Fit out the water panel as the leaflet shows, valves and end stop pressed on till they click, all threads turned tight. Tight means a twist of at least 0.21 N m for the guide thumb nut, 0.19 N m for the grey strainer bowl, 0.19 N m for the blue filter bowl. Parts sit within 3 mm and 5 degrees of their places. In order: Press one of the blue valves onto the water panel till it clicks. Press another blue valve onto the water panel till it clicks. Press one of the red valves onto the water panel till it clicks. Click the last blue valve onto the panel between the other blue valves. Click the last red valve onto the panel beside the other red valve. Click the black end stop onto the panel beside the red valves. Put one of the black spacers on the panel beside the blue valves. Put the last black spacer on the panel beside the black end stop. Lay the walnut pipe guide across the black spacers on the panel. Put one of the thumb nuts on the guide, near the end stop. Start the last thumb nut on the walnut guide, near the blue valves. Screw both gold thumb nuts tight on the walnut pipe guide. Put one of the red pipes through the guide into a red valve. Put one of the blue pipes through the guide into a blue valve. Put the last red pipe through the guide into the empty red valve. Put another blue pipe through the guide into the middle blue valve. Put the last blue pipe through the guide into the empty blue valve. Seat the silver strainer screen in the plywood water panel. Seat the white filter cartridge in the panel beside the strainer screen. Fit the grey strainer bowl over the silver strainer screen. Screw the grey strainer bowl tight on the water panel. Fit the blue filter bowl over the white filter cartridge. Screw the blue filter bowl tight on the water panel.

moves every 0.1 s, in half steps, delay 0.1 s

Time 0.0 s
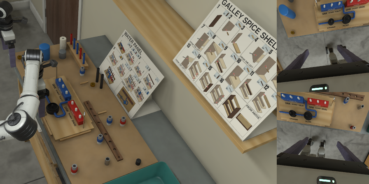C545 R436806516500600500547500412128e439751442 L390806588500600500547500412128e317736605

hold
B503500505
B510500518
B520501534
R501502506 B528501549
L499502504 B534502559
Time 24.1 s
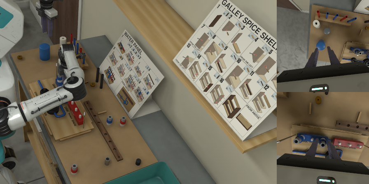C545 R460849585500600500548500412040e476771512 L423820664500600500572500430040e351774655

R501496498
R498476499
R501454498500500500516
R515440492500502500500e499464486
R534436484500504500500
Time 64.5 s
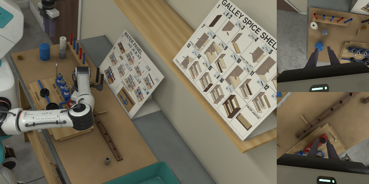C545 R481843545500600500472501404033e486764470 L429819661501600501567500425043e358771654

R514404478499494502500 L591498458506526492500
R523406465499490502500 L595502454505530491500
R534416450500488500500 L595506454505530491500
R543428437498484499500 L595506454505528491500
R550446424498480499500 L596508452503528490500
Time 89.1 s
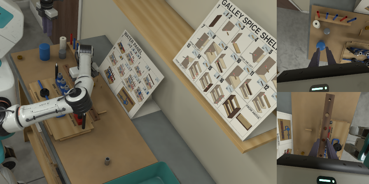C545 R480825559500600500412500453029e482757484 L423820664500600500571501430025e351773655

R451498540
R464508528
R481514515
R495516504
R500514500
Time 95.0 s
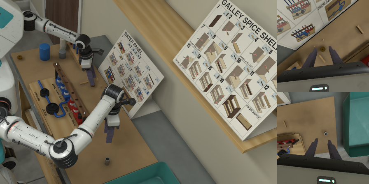C545 R516821492500600500520500402044e476771431 L493855615526597499497500400053e404784638

L501534503
L499540502
L500534500
L500518500
L500506500
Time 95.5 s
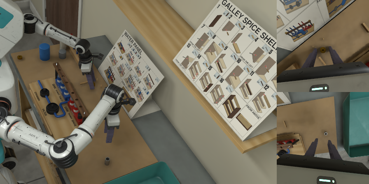C545 R516821492500600500520500402044e476771431 L493863615526597499497500400053e404788638

hold
L500500500500500500460
L500500500500500500460
L500500500500500500460e500492500
hold
L500498500500500500466
hold
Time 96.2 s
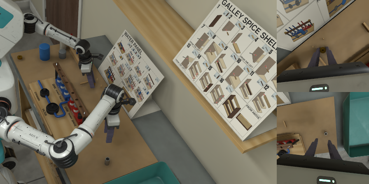C545 R516821492500600500520500402044e476771431 L493863615526597499497500400027e404788638

L500496500
L501476498
L501454494500502500500
L500436479500506500500
L496428461500510500500
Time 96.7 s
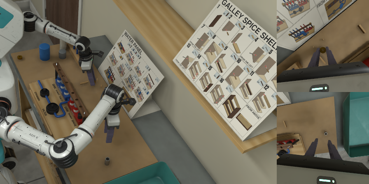C545 R516821492500600500520500402044e476771431 L493856614526597499496500400027e404785638

L496426444500516500500
L496432427499520502500e517464482
L494440418499524502500e522462476
L494448410500526500500
L493456408500526500500
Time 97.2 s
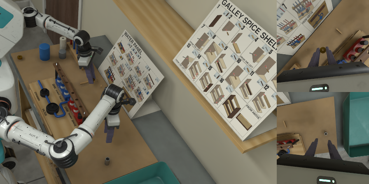C545 R516821492500600500520500402044e476771431 L492838595525597494478500402027e407776634

L495460404500526500500
L494466401500526500500
L494470401500528500500
L494472401500528500500e529482454
L492476400497528501500e528480452
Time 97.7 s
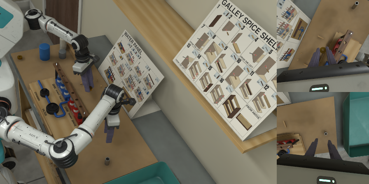C545 R516821492500600500520500402044e476771431 L490828568523597489454501411027e415771624

L492482400498528499500e530490448
L493484403500526500500e529496445
L494490410500524500500e527498446
L495494425498522499500e520496454
R500500500 L495502441498518499500
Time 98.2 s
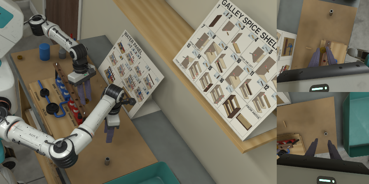C545 R516821492500600500520500402044e476771431 L488823542519597483433500426027e424768609

L498508458500512500500
L499514477
L499516493498502499500
L500512500
L501508503
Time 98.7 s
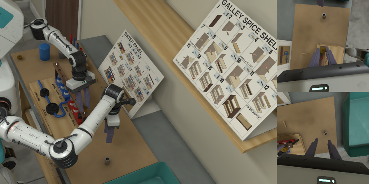C545 R516821492500600500520500402044e476771431 L487826534518597481427500431027e426769603

L500504500
hold
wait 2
L500504500
L500510500
L500512500
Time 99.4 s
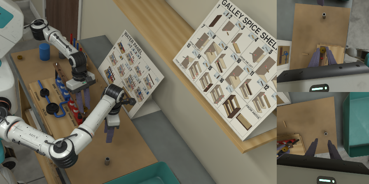C545 R516821492500600500520500402044e476771431 L487828534518597481427500431027e426771604

L500512500
L500514500
L500514500
L500508500
hold
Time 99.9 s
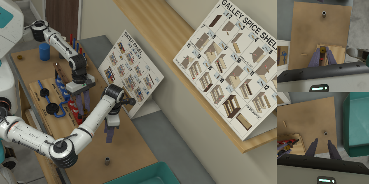C545 R516821492500600500520500402044e476771431 L487831534518597481427500431027e427772604

hold
L499502502502500501510
hold
hold
hold
R494496508500496500509
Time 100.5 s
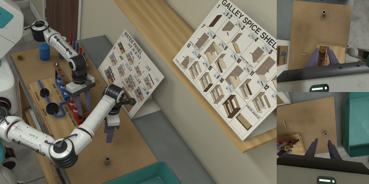C545 R516821492500600500520500402044e476771431 L487832534517597482427500431037e427772604

R482486525500490500500
R471484546500484500500
R459488564500476500500e513478532
R448494576500470500500
R444498583500468500500
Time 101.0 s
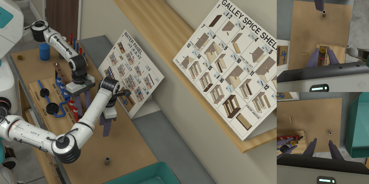C545 R510818502500600500532500405053e478768436 L487832534517597482427500431037e427772604

R443504585501468503500
R443506585501468503500
R451508571502472501500
R472506539
R488504514502496501500 L502498496
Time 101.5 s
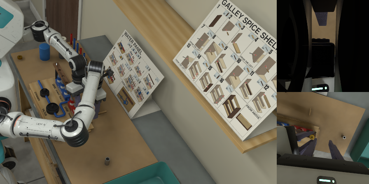C545 R495819524500600499558499419051e483765451 L487832535517597482427500431037e427772604

hold
hold
hold
R503502490 L491484509
R510502478e494494486 L479470523504498505500
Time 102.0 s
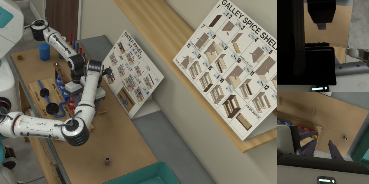C545 R494819525499600501560502420051e484765451 L487832535519596480427500432037e426773606

R510500481 L466460543504494505500
L458450557501490503500
L444472570503484504500e460474562
L435490579504478505516e452480568
R501500498 L431498581505474507500e447488569
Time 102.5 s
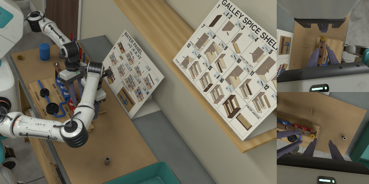C545 R495819522500600500560500420053e483765449 L475822549519597484434501425037e416766621

L431502581503474506500e445494564
L430504583503474506500e439496563
L430506583505474507500e434494560
L430506583503474506500
L430508583503472506500
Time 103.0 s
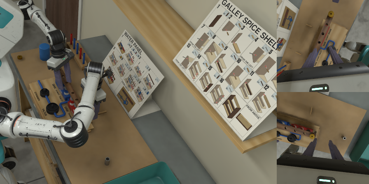C545 R495819522500600500560500420053e483765449 L458822570518598491453501412053e402764636

L430508583502472508500
R499498502500498500500 L430508580502474508500
R490490515500494500500 L430510580502474508500
R479486532498492499500 L431510581502474508500e411510534
R470498547499488497500 L430512583502474508500
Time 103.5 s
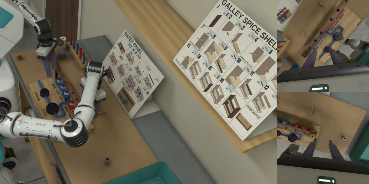C545 R494818524500600500561500421053e483764451 L439824592514599497477501403053e380768649

R467518553499486497500 L430512580503474506500
R474534540498488499500 L431514579502474505500
R485538524 L431514579501474507500
R493524510502498501500 L432516577501474507500
L433518578501474507500
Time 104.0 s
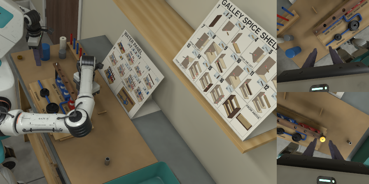C545 R487823535501600499569498427053e485764461 L420828615509600501502501400053e352774655

L432518579501474507500
L432520577501474507500
L432524577501474507500
L434526576502474505500
L436532572500474504500
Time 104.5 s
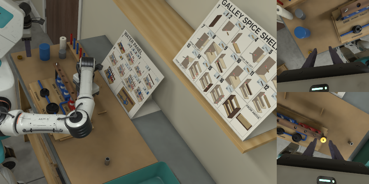C545 R487824535501600500569499428053e486765460 L399834638503600502529501404053e323784649

L440536570500476504500
L447540560500480504500e460516474
L458542548500484504500e470514479
L474542531501490503500e481510485
L486538517502496501500
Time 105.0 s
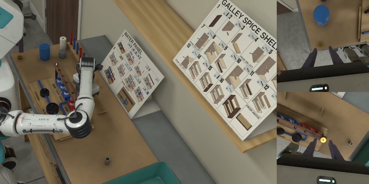C545 R487824535501600499569499427053e486765460 L385844654499600501546501411053e312788643

L494530508502498501500
L496522503
L500514500
L500508500
hold
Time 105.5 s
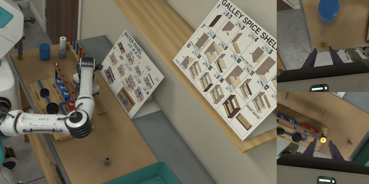C545 R487824535501600499569499427053e486765461 L383852656498600501548502412053e310788642

hold
hold
L504502502499500497500
L506506506496500495500
L504512505
L502516501
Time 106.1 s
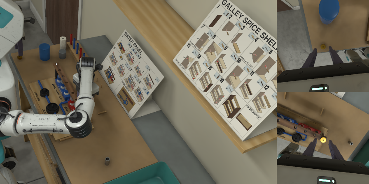C545 R487824535501600499569499427053e486765461 L384853657500600500548500412053e310788642

L500512500
L500508500
hold
L500502500
hold
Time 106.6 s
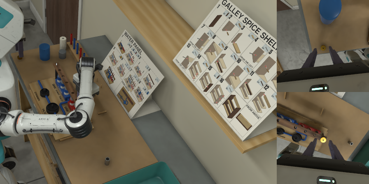C545 R487824535501600499569499427053e486765461 L384855657500600500548500412053e310788642

hold
L501516498
L500534496
L500538496
L501532498
L500518500
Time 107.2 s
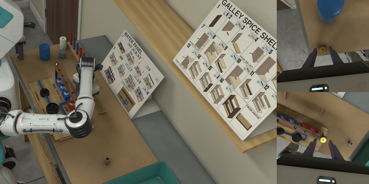C545 R487824535501600499569499427053e486765461 L384861656500600500548500412053e311788642

hold
L500500500
L500500500500502500460
L500500500500502500460
L500500500500500500460
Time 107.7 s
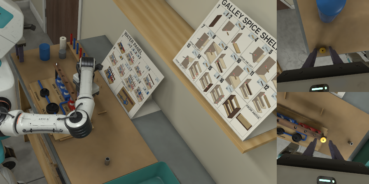C545 R487824535501600499569499427053e486765461 L384864656500600500547500412051e311788642

L500500500500498500460
hold
hold
L500496500
L503476499
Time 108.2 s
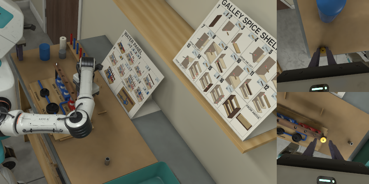C545 R487824535501600499569499427053e486765461 L384864656500600500548500412025e311788642

L505452498
L516434488500494500500
L529422479500488500500
L547422468500482500500
L560428460499478502500
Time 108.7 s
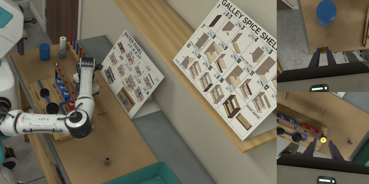C545 R487824535501600499569499427053e486765461 L388850654501600500552500415025e313787644

L568438453499474502500
L575446449500472500500
L578454449500470500500e585468528
L581458446498468499500e591462521
L582464444498468499500e593460513
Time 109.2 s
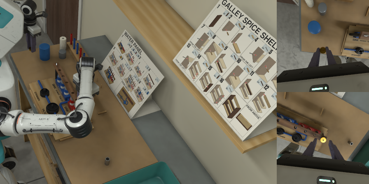C545 R487824535501600499569499427053e486765461 L407833641500600501572501431025e335781653

L583470442498468499500
L583474442499468497500
L582478444499468497500
L575486449501470498500
L564492457501474498500
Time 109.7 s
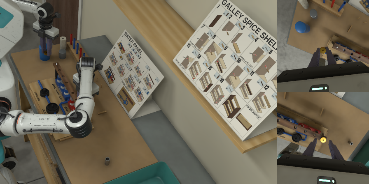C545 R487824535501600499569499427053e486765461 L432824624500600500591500459025e367770653

L550500466499480497500
L538508475498486499500
L520514488
L506516497
L500512500
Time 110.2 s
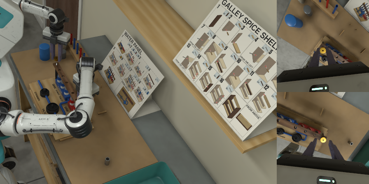C545 R487824535501600499569499427053e486765461 L443825617500600500596500472025e377769651

L497508501
hold
L500502500
hold
hold
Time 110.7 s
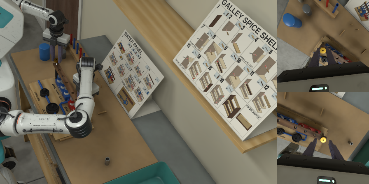C545 R487824535501600499569499427053e486765461 L442827617500600500596500471025e376770651

L500504500
L502510501
L502512501
L500512500
L498514499
L500514500e497498501
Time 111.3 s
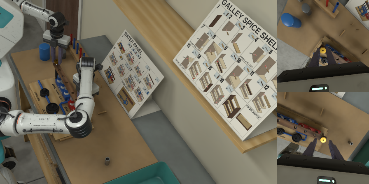C545 R487824535501600499569499427053e486765460 L443830617500600500596500471025e376771651

L500510500
hold
hold
hold
R503516499
